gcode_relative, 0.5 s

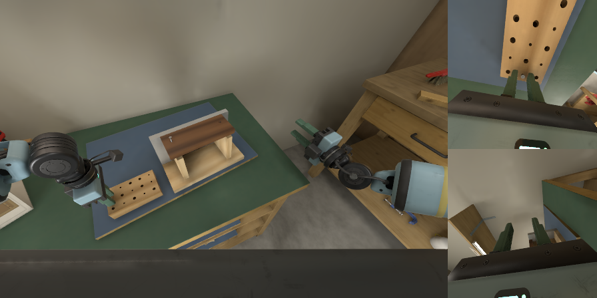R 560 -246 151, 87 49 1, 1 0 -100, 40. L 357 339 60, 0 1 -100, -86 -52 -1, 20. Base. Head 0 50. Camera 150 0 532, 64 0 -77, 0 -100 0

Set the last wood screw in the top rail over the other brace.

T2 G91 G1 X0.0 Y0.0 Z0.0 A0.0 B0.0 C0.0 S14.0
